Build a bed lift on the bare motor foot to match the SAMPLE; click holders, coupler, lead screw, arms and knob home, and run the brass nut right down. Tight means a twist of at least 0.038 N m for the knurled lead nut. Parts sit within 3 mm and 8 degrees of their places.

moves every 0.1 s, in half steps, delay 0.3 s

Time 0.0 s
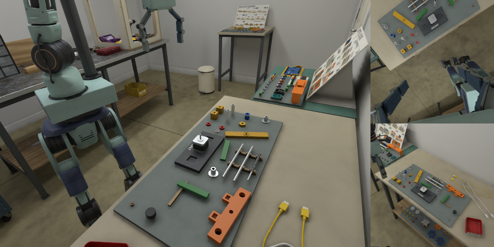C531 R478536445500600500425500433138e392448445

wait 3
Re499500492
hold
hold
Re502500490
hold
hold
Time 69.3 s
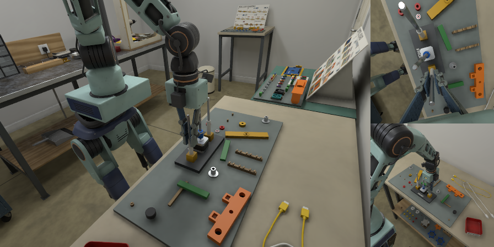C531 R498589376501600500585499448013e435461398

R498500500500500500508
hold
hold
R502496500
R500476502
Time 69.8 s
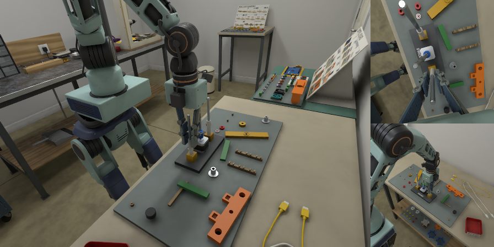C531 R497589376501600500585499448021e435461398

R500452502
R500428500
R502412500
R500400500
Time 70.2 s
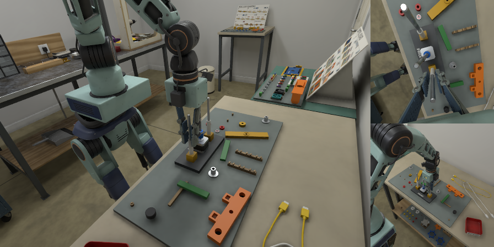C531 R498587376501600500585499448021e434460399

R501396504500500502513
R507404521
R514414541502500500500
R522448566
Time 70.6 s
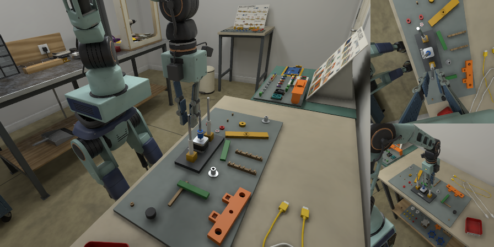C531 R498568376501600499585499448021e429454410

R529484587
R532514596
R532530594
R530538592e516504490
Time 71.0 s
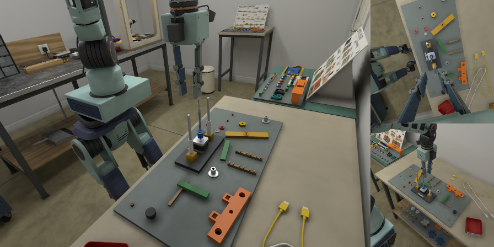C531 R501551385501600499585499448034e427449423

R530540592
R529546587
R527558585
R525570571
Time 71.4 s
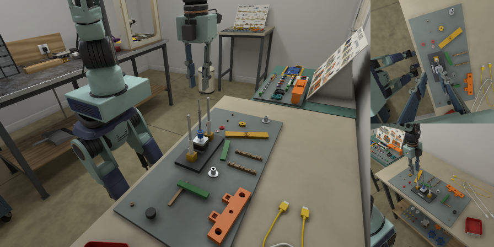C531 R507556406500600499585500448034e430449425

R520580556
R514592541
R508598526
R504594511
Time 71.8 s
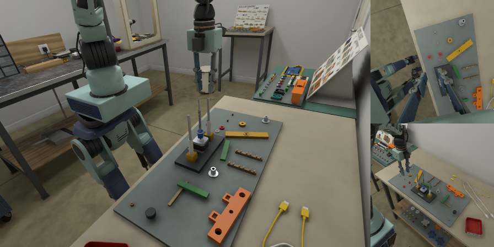C531 R513568424500600500585500448034e438452420

R502586502
R498570498
R498550498
R500524500
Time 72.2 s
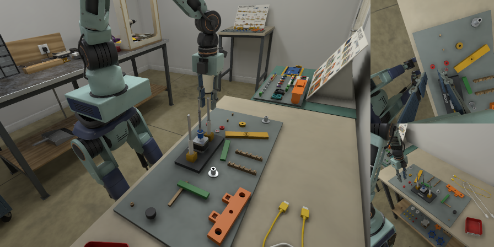C531 R516589430500600500585500448034e453460413

R500506500
hold
hold
R500516498
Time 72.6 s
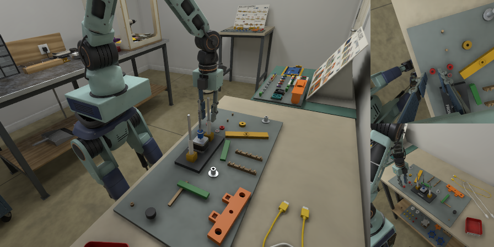C531 R515601430500600500585500448034e461465410

R500530500
R500530500
R500522500
R500512500
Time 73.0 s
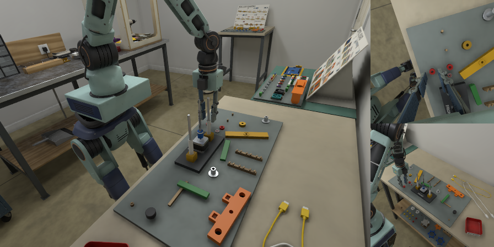C531 R515602430501600500585500448034e461465410

hold
hold
R500498500500500500466
hold
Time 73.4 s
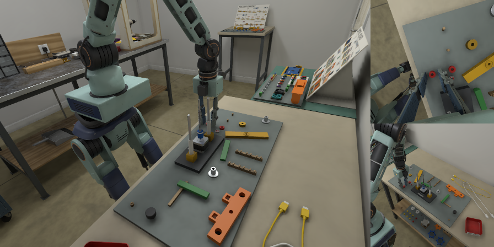C531 R515607430500600500585500448034e465468410

R500500500
hold
hold
hold
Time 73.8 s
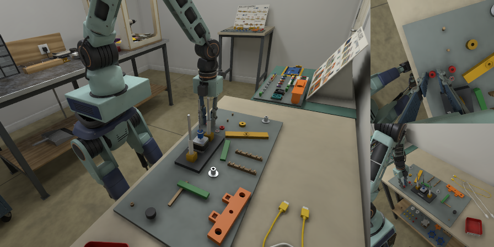C531 R515607430500600500585500448021e465468410

R500480500
R500456500
R498432500
R500418500
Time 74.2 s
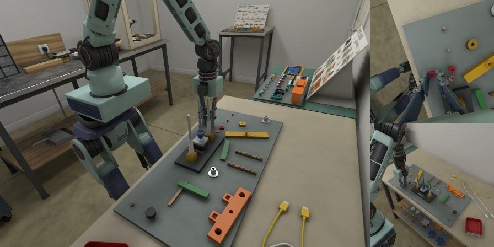C531 R515607430500600500585500448019e465468410

R500408500e437466513
R500404498e439468517
R500406486
R498408473
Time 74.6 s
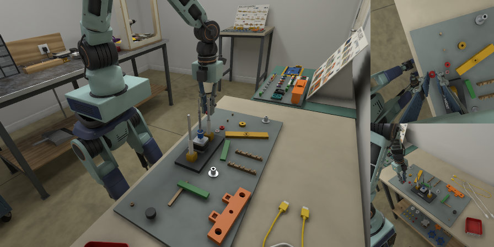C531 R515591430501600500585499448019e455461412

R497418455
R496428437
R496442422
R497454417
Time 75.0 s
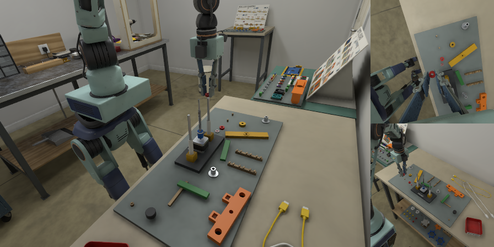C531 R515568424501600500585499448019e439453419

R496470420
R494488434
R496508459
R499522482
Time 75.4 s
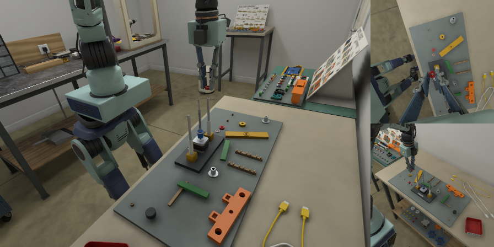C531 R514558409501600501585500448019e434452419

R501518496
hold
hold
hold
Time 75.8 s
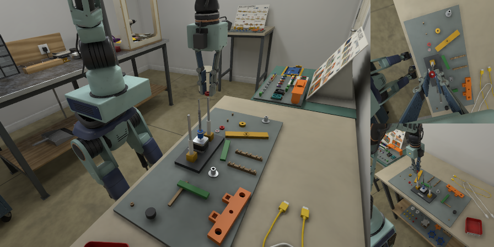C531 R514561402500600500585500448019e435453415

R500504500
R500508498
R500508498
R500508500
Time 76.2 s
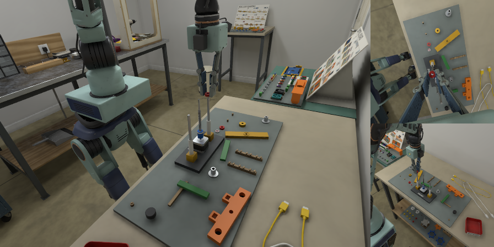C531 R514561402501600500585500448019e435453415

R500510500
R500510500
R500506500
hold
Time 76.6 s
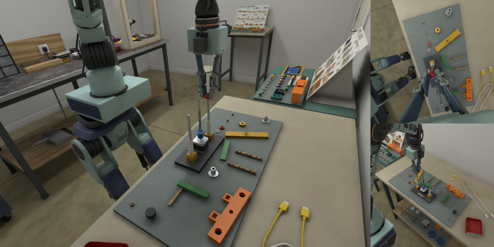C531 R513563401500600500585500448019e435453414

hold
R500518500
R500536500
R502552500
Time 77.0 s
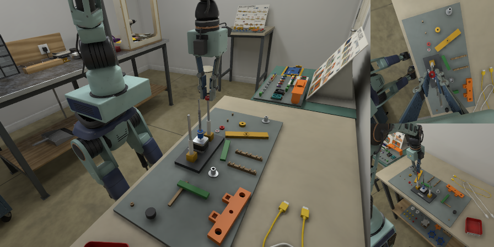C531 R513564401500600500585500448019e436454414

R500560500e521518467
R500560500
R500554500
R500540502
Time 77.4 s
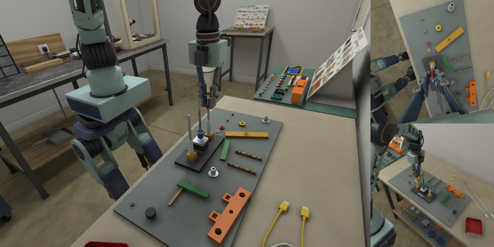C531 R514574401500600500585500448019e440457408

R500524500
R500512500
R500504500
hold
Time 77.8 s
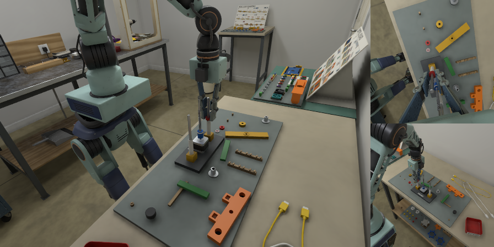C531 R514583402500600500585500448019e443459404

hold
R500500500
R500500500500500500514
R500500500500500500508
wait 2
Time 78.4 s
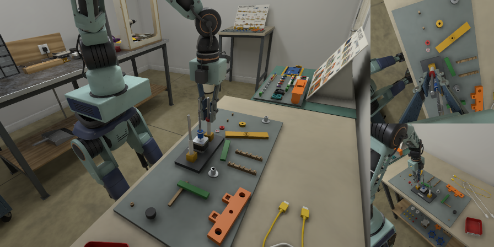C531 R514584402500600500585500448019e444460404

R500496500
R500480500
R502464502500502500507
R513470520500510500500
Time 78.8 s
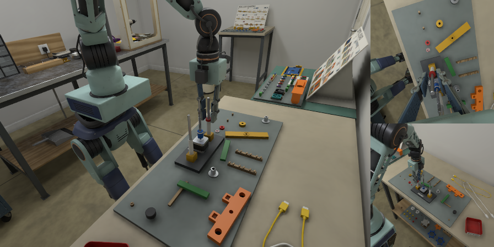C531 R514584402500600500585500448027e444460404

R528486539500518500500
R542510555500526500500
R545530562500532500500
R545548562500532500500
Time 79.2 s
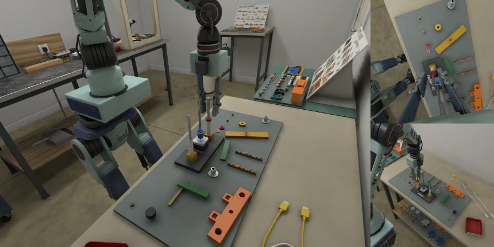C531 R515578404501600500583499444034e442458407

R540558555500528500500
R528564539500518498500
R518568525500512498500
R506558511
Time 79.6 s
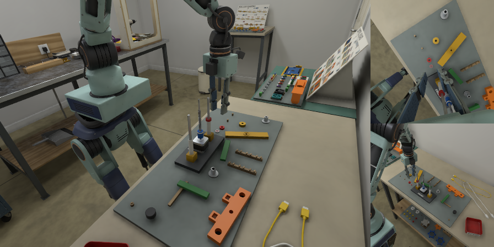C531 R525586417500600500568500427034e454462409

R502542502
R498522500
hold
hold
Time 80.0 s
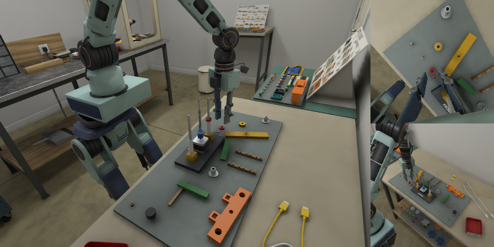C531 R528599422500600500562500421034e465468409

hold
R500514500
R500530500
R502532500
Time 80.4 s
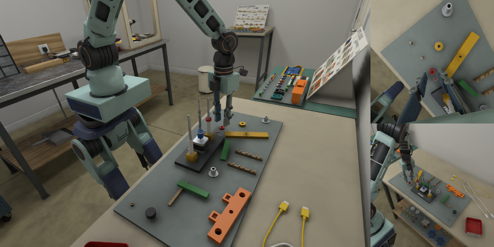C531 R528601422500600500562500422034e466469409

R502520500
R500510500
hold
hold
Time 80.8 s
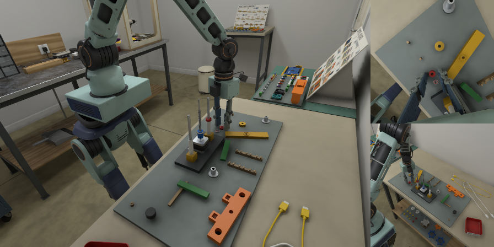C531 R528607422500600500562500422034e470472408

R500500500500500500466
hold
hold
hold
hold
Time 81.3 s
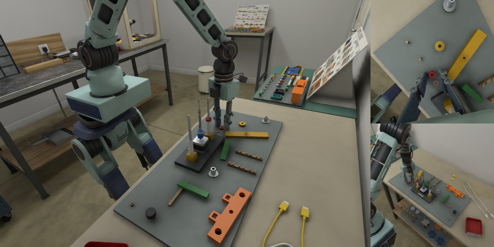C531 R528607422500600500562500422032e470472408

hold
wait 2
R500478500
R500454500e472480498
R498430500
